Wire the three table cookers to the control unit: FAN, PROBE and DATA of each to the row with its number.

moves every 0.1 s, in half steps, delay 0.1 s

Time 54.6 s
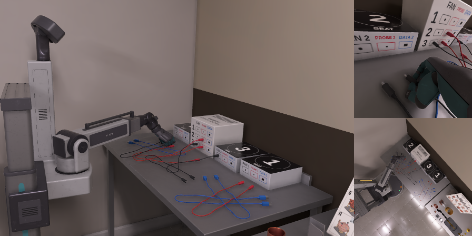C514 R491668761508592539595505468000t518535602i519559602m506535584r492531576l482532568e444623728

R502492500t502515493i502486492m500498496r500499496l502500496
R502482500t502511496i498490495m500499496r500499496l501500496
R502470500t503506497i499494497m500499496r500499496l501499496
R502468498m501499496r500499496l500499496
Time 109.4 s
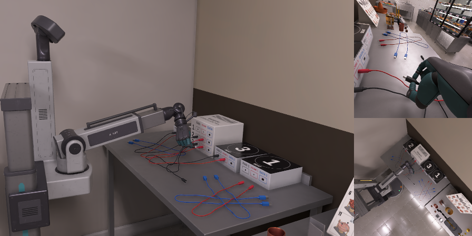C514 R523643681540592500490505401000t517536604i520558603m507533570r492529564l483531557e483603696

R500476596500464500500
R502476596500464500500
R502476596502464500500
R502476596502464500500
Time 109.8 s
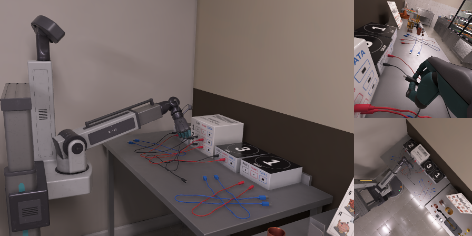C514 R523637703538592511517504402000t518536604i519558603m507532570r492529564l483531557e477599709

R501476592502464500500
R501478590502464500500
R501482584502468500500
R504494565502476500500
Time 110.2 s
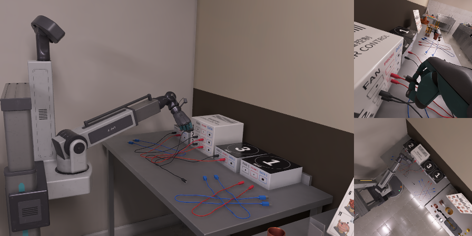C514 R523633722535592520540505408000t518536604i519558603m507532570r492529564l483531557e473594721

R507506541502484500500
R508516519t502513492i503487492l501500500
R508520507t501508495i502491495
R504514499t501505496i501493496
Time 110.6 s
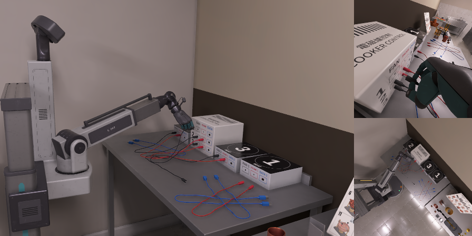C514 R523634733532591525551505414000t518536604i519558603m507532570r492529564l483531556e473595726

R502506498
hold
hold
R513500503500492502500
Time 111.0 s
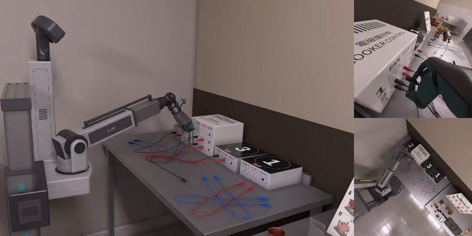C514 R524636733532591525551505414000t518536604i519559604m507532570r492529564l483531556e473596726

R522500508498486502500
R524500507498486500500
R522500508500486500500
R518500506
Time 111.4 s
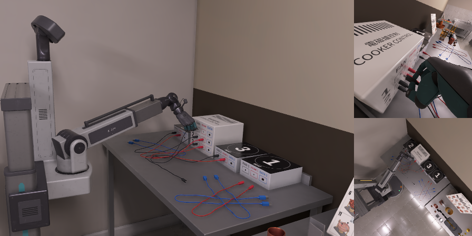C514 R527636735529592527559505419000t518536604i519559604m507532570r492529564l483531556e476596726

R511500504
R509500502
R508500500
R509500502i502491495
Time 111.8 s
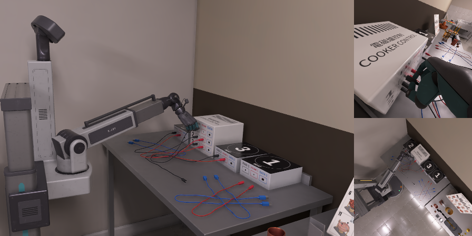C514 R529636736528592528561505421000t518536604i519559604m507532570r492529564l483531556e478596726

R509500502t501507496i502489494
R507500503t501509495i502488492
Rt502511494i503486491
Rt502512493i502485490
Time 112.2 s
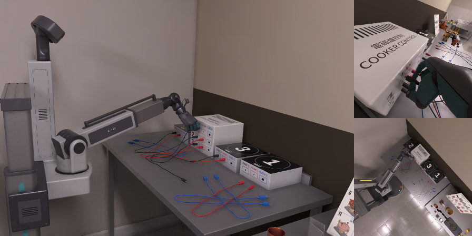C514 R530636736528592528561505421000t518536604i523559604m507532570r492529564l483531556e479596726

Rt502514491i499484488
Ri502484489
Ri503485490
Rt503517489i504483488
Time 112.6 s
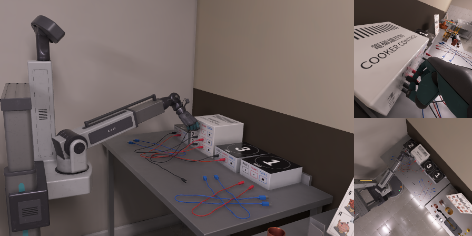C514 R530636736528592528561505421000t517536604i519558603m507532570r492529564l483531556e479596727

R505502503t504519487i505481486
R509502504i505481485
R511502504
R511502506t504520487
R514502507
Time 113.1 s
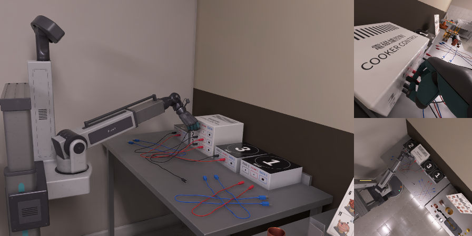C514 R531636736529592528561505421000t517536604i519558603m507532570r492529564l483531556e479596727

R514502507
R514502507
R514504507
R514504507t505520486
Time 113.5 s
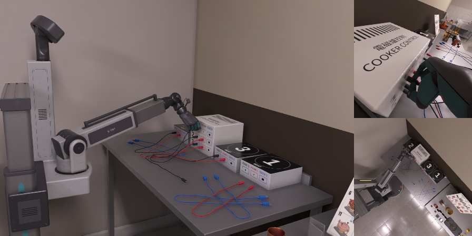C514 R532636737529592528560505421000t516536604i519558602m507532570r492529564l483531556e481596728

hold
hold
R509502502
R504502499t504515490i503485491r500500499l500500501
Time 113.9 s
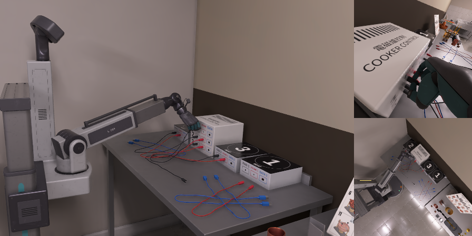C514 R532636737529592528560505420000t515537604i519558602m507532570r492529564l483531556e481596728

R502502500t501506497i501495497l500500501
Rt499500500i500501500r499500500l501500500
R502502500t500499500r499500500l501500500
R502500498r500500499
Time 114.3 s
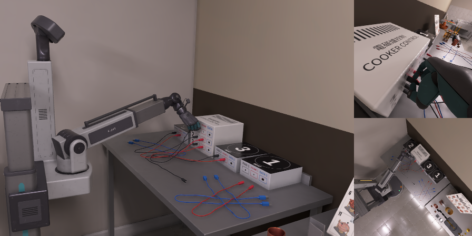C514 R532636737529592528561505421000t515536605i519560603m507532570r492529564l483531556e480596727

R497492495t500498500i500500499r500500499
R492482490t500497499i500502500
R488474474t500493500i499506502m500500504r500500503l500499504
R493474457t502494500i499507502m500501507l500500509
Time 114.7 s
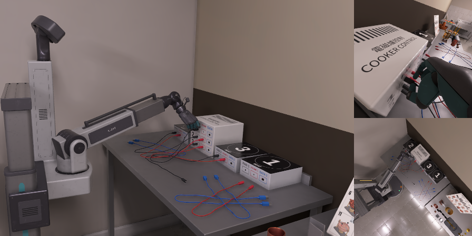C514 R530633735528592528561505421000t515533604i519561603m507532570r492528564l483531556e479594726

R510492432500498500500t502496500i499505502m499503510r499501509l500500507
R528510412m499502509r499501506l500502509
R537520404m500501505
R538520402m500501503r500501503l500501505
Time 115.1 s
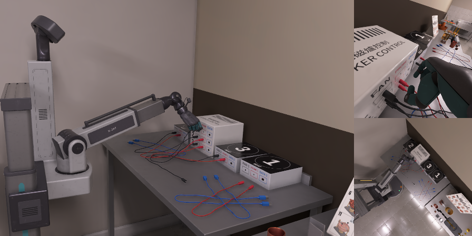C514 R533632719528592528562505421008t517528604i518567605m506534580r492529573l482531565e480593714

R538520400500500500500m500501503r500501503l500501504
R539520398r500501503l500501502
R540522399m500501503r500501502l500501502
R538522400500498500500m500501503l500501502
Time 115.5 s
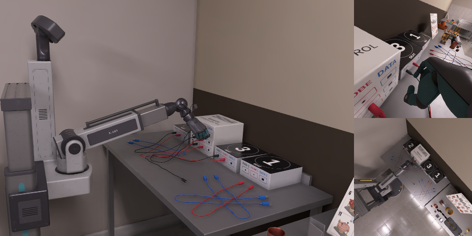C514 R542637697528592529562506422008t517528604i518567605m506535583r492531577l482532569e486597695

R538520400
R538520400m500501502
R536520400
R536520402
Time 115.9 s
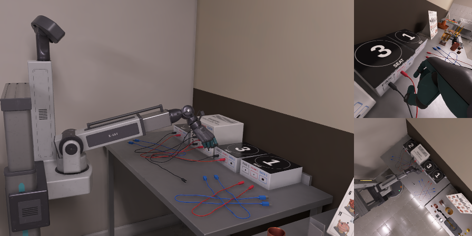C514 R550642675527592529563506422009t517528604i518567605m507536586r492531578l482533570e493601676

R538520402
R538522400498500498500
R538522400
R538520402
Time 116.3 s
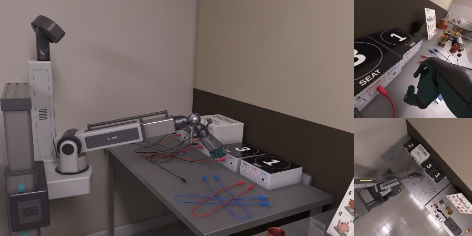C514 R559646653527592529563505423009t517528604i518567605m507536587r492531578l482533570e500605657

R538520402500500500500
R536520400
R536520402500500498500
R537522406
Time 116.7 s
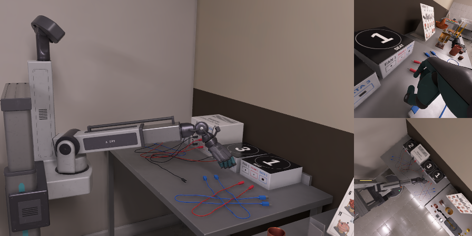C514 R567651631527592529564506423009t517528604i518567605m507536587r492531578l482533570e508608639

R534528421
R529532443
R519532473
R509524496
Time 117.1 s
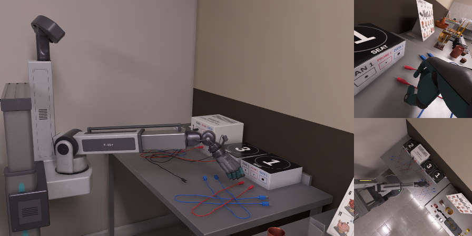C514 R574657616528592529564506423009t517528604i518567605m507536587r492531578l482533570e515613624

R503514503
R503506503
hold
R500500502500498500500
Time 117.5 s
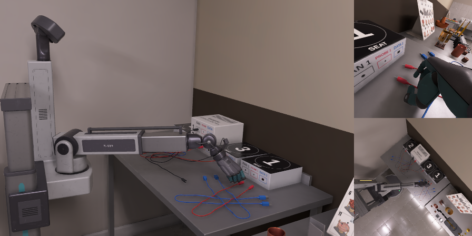C514 R575660616528592529563505423009t517528604i518567605m507536587r492531578l482533570e516616623

hold
R500498500500500500500
R502500500
R507504505
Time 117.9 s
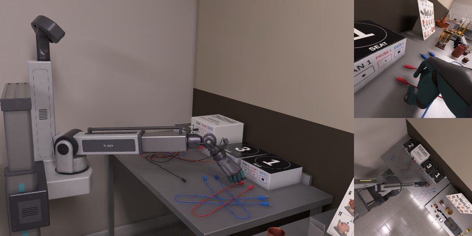C514 R575659616528592529564505423009t517528604i518567605m507536587r492531578l482533570e516616623

R512508510
R517516515
R522520516
R519522512
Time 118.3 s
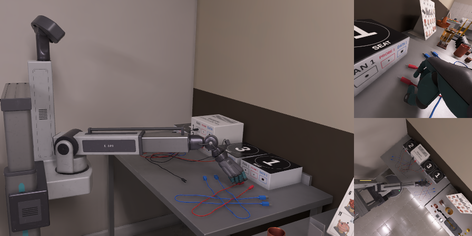C514 R578662618528592529564505423009t517528604i518567605m507536587r492531578l482533570e518618625

R512524510
R508520507
R505514503
R502508502
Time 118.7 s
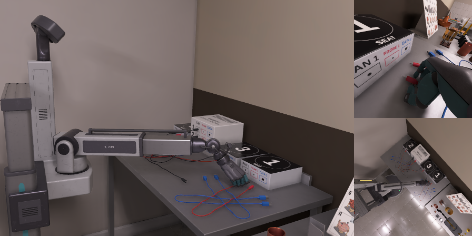C514 R580667620528592529564505423009t517528604i518567605m507536587r492531578l482533570e521622627

hold
Rt501502500i500499501
Rt500505500i500496501
hold
Rt500504500i500496500
Ri500496500
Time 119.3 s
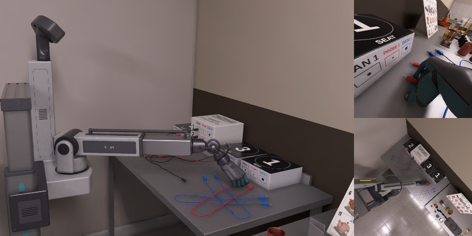C514 R580667620528592529564505423003t517531604i518563604m507536587r492531578l482533570e521623627

Rt500502500i500496500
Rt500502500i501496500
Rt500501499i500498499
Rt501508495i502492495m500499497r500499497l501499498
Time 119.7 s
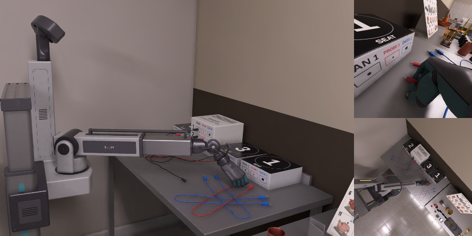C514 R580667620528592529564505423000t517533605i519560604m507536587r492531578l482533570e522623627

Rt502514491i503487491m500498496r500499496l502499496
Rt501511494i502490494m500498496r500499496
R500492500t501505497i501495497m500498496r500499496l502500496
R500480500m500498496r500499496l501499496
